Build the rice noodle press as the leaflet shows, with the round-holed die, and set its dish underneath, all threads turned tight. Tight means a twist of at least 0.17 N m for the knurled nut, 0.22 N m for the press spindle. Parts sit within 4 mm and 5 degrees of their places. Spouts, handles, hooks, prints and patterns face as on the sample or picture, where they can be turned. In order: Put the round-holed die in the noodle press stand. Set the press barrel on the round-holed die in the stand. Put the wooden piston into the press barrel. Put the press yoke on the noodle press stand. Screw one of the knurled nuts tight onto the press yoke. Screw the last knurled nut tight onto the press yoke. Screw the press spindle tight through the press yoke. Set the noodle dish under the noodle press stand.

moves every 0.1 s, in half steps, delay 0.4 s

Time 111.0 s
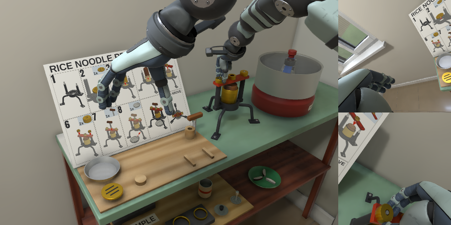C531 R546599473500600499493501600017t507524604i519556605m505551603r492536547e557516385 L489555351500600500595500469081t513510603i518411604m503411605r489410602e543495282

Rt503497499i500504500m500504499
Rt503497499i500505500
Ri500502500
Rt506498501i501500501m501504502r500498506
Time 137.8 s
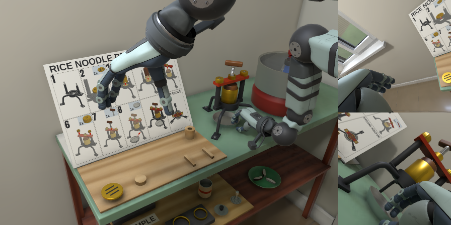C531 R564638467471577557465436568013t512524604i520550605m504550605r492537547e584550421 L489555351500600500595500469081t513510603i518411604m503411605r489410602e543495282

R521468469e442514453
R516478478m500502500r500500501e463514467
R508488488e484506486
hold
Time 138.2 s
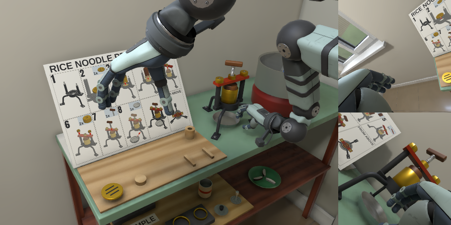C531 R568630460471577557465436568033t512516604i520562605m505562605r492534554e569549412 L489555351500600500595500469081t513510603i518411604m503411605r489410602e543495282

R503498497
hold
hold
hold
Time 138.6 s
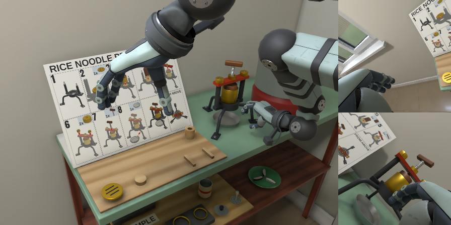C531 R570626457471576557465436568039t512513604i520566605m505565605r492534555e563551408 L489555351500600500595500469081t513510603i518411604m503411605r489410602e543495282

hold
hold
hold
hold
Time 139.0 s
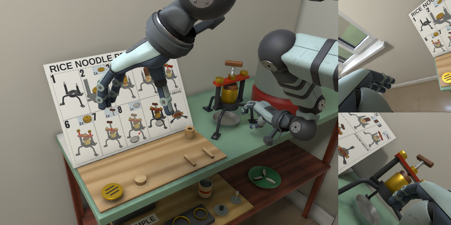C531 R570626457471576557465435568040t512513604i520566605m505565605r492534555e563551407 L489555351500600500595500469081t513510603i518411604m503411605r489410602e543495282

hold
hold
hold
hold
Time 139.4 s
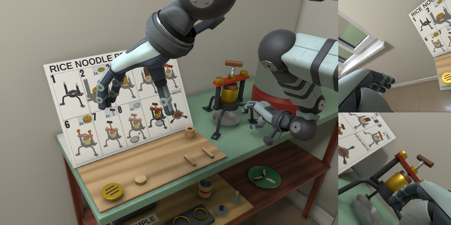C531 R570626457471576557465436568040t512513604i520566605m505565605r492534555e563551407 L489555351500600500595500469081t513510603i518411604m503411605r489410602e543495282

hold
hold
hold
hold
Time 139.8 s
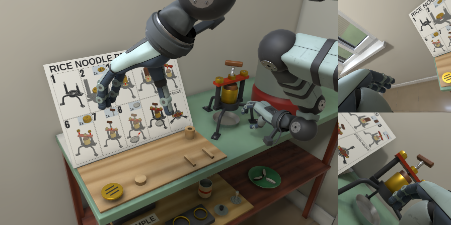C531 R570626457471576557465436568040t512513604i520566605m505565605r492534555e563551407 L489555351500600500595500469081t513510603i518411604m503411605r489410602e543495282

done
